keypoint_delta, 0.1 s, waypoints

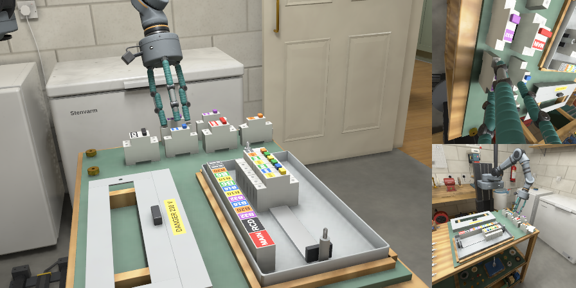R -117 341 963, 17 90 -39, 94 -27 -22, 53. Base. Camera 428, -2 40 92, 100 5 0

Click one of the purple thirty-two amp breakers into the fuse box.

R500478497511498500492504505 B500500500
